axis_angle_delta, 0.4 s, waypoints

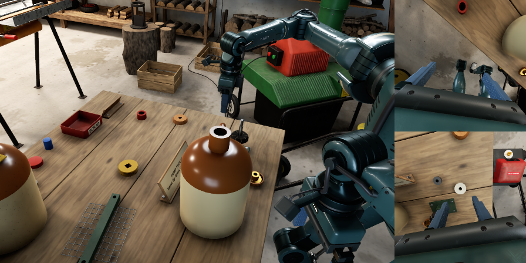R 396 -390 133, 0 -1 -100, -38 -93 1, 55. L 358 201 200, 0 0 -100, 0 -100 0, 110. Base. Camera 607 493 665, -11 -80 -58, -99 10 4

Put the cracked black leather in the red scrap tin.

right position: -1.6 5.9 4.5; rotation: -0.01 -0.04 -1.00 5.2; gripper: 6.8
left position: 0.0 0.0 0.0
base: 0.0 0.0 0.0
